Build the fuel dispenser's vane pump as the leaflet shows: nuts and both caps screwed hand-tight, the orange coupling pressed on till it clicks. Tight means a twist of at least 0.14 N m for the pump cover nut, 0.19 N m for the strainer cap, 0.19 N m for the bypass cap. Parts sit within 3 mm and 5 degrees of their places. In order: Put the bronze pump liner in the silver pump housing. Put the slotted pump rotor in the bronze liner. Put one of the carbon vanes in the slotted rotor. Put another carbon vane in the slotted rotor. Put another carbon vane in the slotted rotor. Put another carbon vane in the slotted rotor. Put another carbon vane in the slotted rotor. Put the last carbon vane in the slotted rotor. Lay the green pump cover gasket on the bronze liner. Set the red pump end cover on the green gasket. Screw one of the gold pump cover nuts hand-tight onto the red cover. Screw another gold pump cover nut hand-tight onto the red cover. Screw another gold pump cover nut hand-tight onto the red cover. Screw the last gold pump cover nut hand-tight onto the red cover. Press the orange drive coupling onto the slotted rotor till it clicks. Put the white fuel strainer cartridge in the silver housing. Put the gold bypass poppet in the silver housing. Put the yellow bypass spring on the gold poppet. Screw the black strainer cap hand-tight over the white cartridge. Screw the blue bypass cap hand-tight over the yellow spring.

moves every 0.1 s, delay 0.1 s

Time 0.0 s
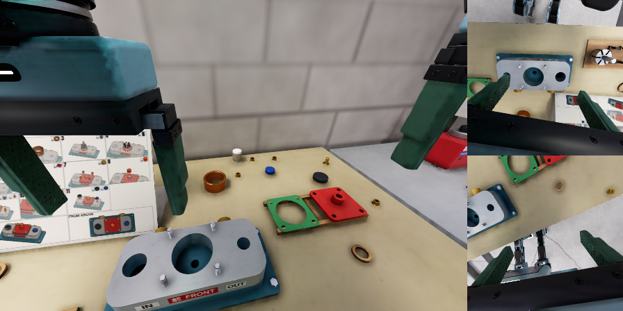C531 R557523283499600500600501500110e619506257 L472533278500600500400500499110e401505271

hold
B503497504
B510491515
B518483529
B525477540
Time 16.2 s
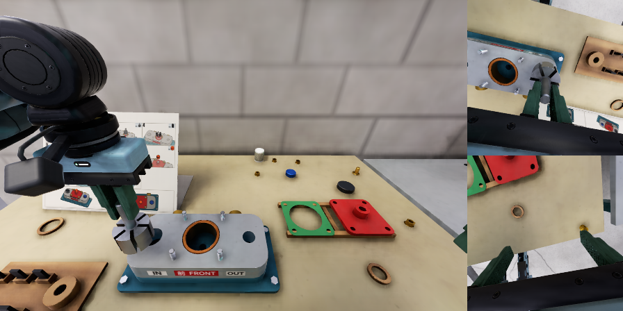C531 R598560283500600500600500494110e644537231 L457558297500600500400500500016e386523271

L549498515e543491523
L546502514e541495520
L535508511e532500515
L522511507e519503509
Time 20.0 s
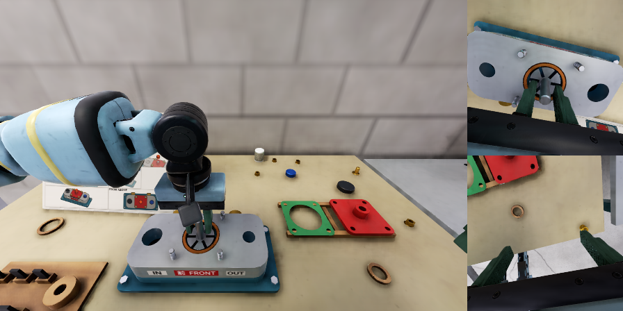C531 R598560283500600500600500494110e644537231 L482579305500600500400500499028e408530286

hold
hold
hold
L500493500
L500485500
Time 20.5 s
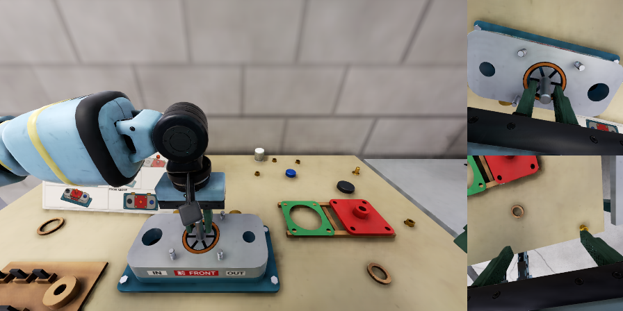C531 R598560283500600500600500494110e644537231 L481579305500600499400500499028e408530286

L500479500
L499476500500501500492e500486496
L492472499500508500500e496486494
L482471497500515500500e487490491
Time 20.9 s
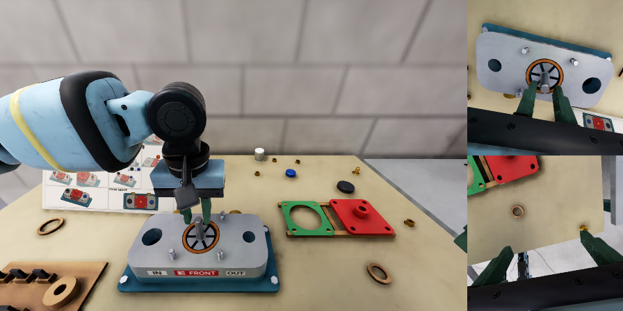C531 R598560283500600500600500494110e644537231 L481571305500600499400500500020e408526285

L467479494500521500500e474497487
L456489492500524500500e463503482
L451498491500525500500e459512480
L450504491500525500500e460516478
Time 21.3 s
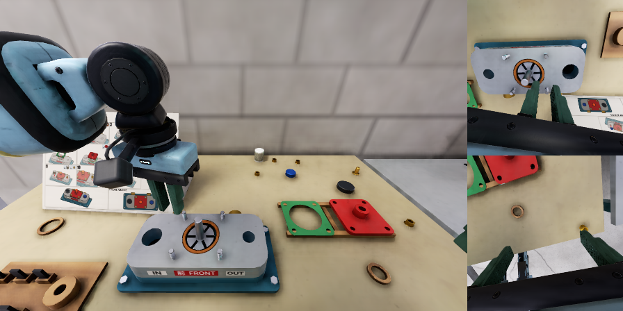C531 R598560283500600500600500494110e644537231 L468562302500600500404500529020e398524279

L451508492500525501500e461516475
L452510492500525501500e464516473
L452513491500525501500e465518470
L453514491500525500500e467518467
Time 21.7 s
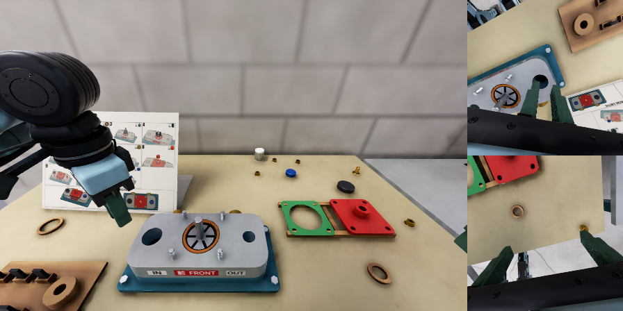C531 R598560283500600500600500494110e644537231 L447565298500600500422500563020e380531268

L453516491500525500500e469518464
L454517492500525500500e473516463
L454519492500525501500
L455521492500525501500
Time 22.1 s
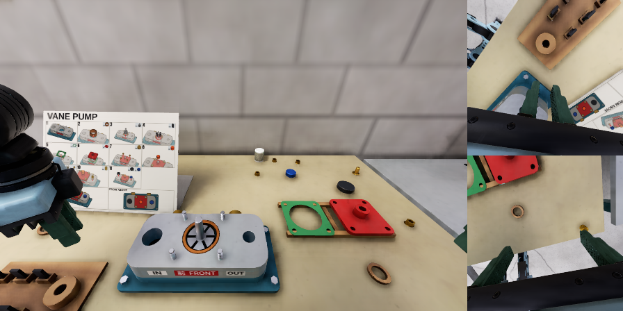C531 R598560283500600500600500494110e644537231 L426572294501600500452500587020e366539252

L458523492500525500500
L462525493500523500500
L472523495500519501500
L484519497500514501500
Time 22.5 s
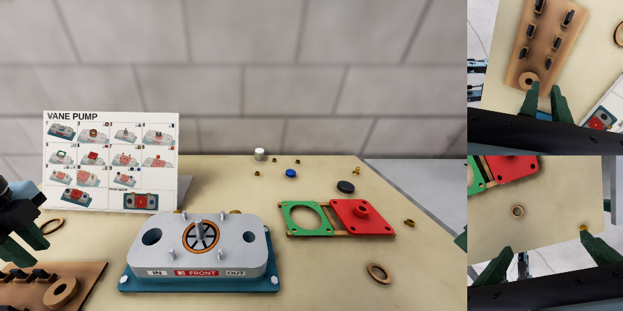C531 R598560283500600500600500494110e644537231 L407582290501600500486500599020e358545235

L493510499500507500500
L498503500
hold
hold
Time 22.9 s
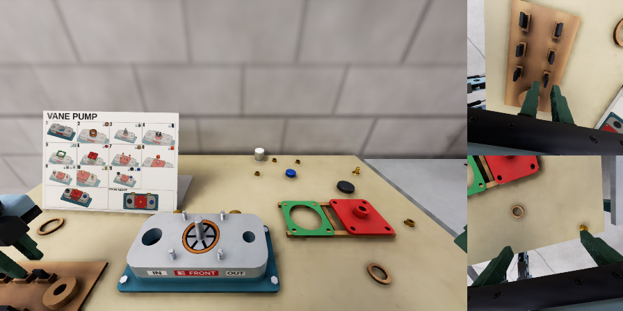C531 R598560283500600500600500494110e644537231 L403587289500600500499500600020e357547230

L500500500
L500501500
L501507501500501501500
L502513501
L502515501
L500513500
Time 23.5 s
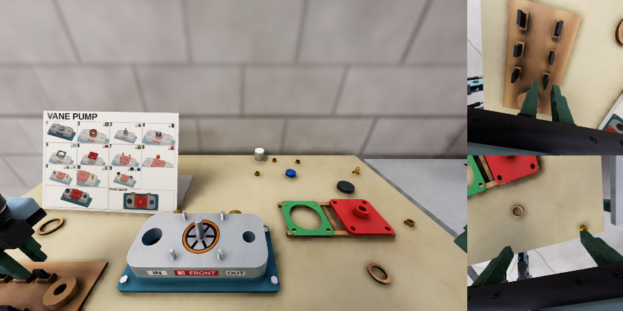C531 R598560283500600500600500494110e644537231 L403590290499600500500500600020e357547231

L500508500
L500503500
hold
L500499500500500500480
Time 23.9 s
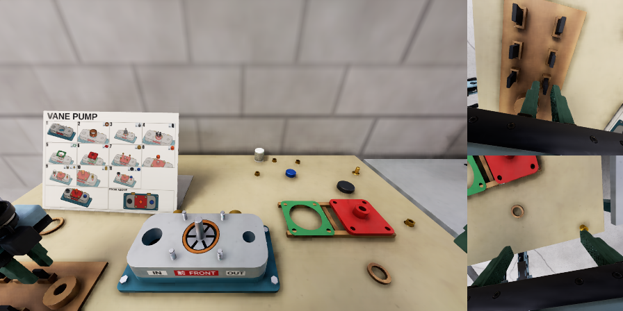C531 R598560283500600500600500494110e644537231 L403594290499600500500500600020e357548230

hold
hold
L500500500
hold
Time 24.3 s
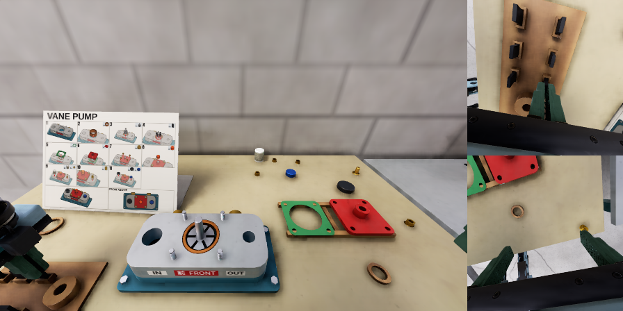C531 R598560283500600500600500494110e644537231 L403594290499600500500500600004e357548230

hold
L500493500
L500486500
L500481500
L502478500
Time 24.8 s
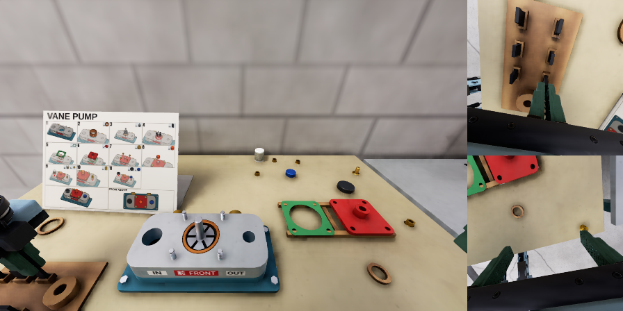C531 R598560283500600500600500494110e644537231 L403590290499600500500500600004e357548231

L512474502
Re500501500 L523471504e508488523
L532469505
L538468506
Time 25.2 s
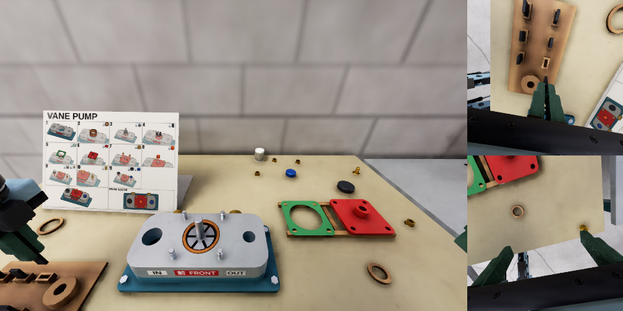C531 R598560283500600500600500494110e644537231 L410577291499600500500500600004e359544237

L541470506
L542471507
L544472507e526476535
L544473507e528470530
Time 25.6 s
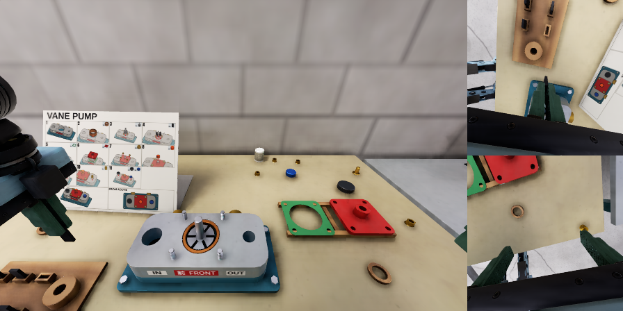C531 R598560283500600500600500494110e644537231 L429564294499600500500500600004e367537254

L544474507e530472528
L545475507
L545478507
L546480507
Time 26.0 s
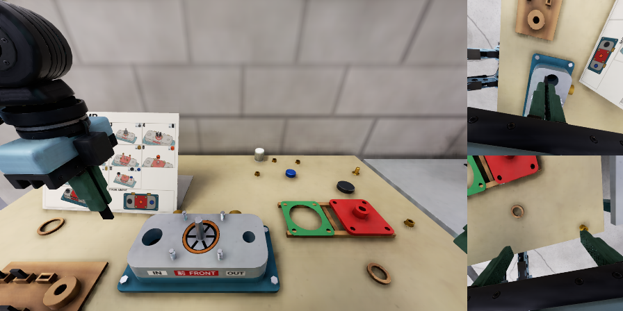C531 R598560283500600500600500494110e644537231 L448553298499600500500500600004e381525267

L548482508e541481522
L549486508500499500500e543481519
L549494508e543487518
L549503508e542493517
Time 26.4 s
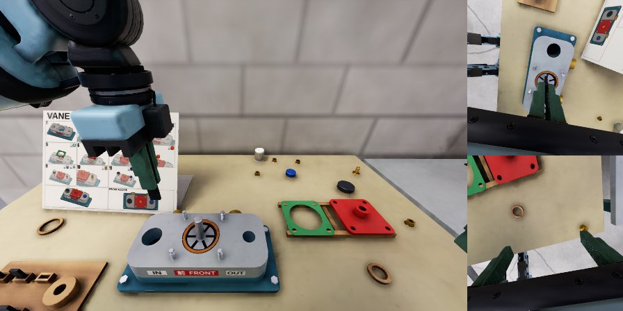C531 R598560283500600500600500494110e644537231 L469545301499600499499501600004e400517277

L543518507
L534531506
L521542504
L509546502e501521508
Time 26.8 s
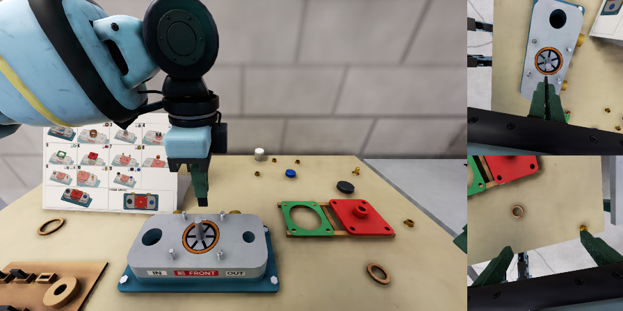C531 R598560283500600500600500494110e644537231 L487555305499600500499500600004e415518285

L502540500e496518505
L500529500e496513503
L500515500
hold
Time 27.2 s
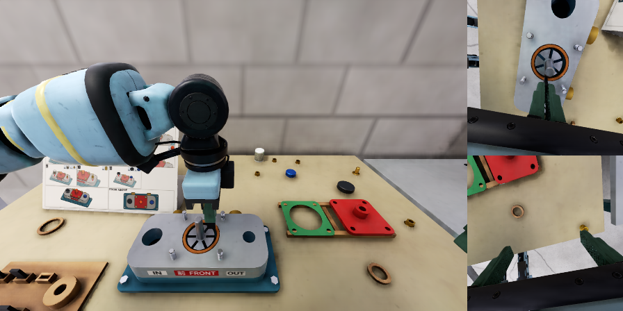C531 R598560283500600500600500494110e644537231 L488571305499600500499500600004e415525287

hold
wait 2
L497510501
L495519502500499499500
L497519501
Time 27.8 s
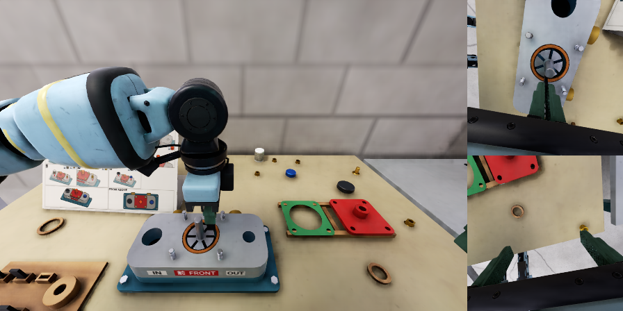C531 R598560283500600500600500494110e644537231 L487572305499600500499500600004e414527288

L499514500
hold
L500502500
hold
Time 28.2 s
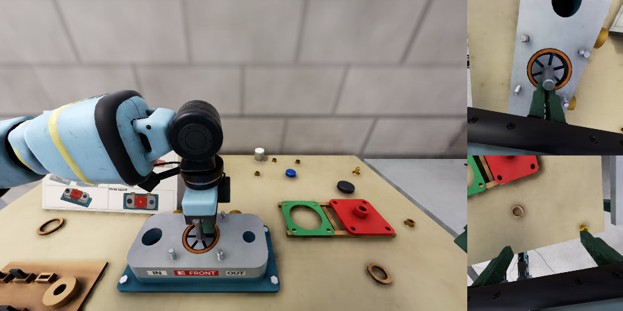C531 R598560283500600500600500494110e644537231 L487579305500600500498500600004e413531288

hold
L500506500
L500513500
L499516500
L499513500
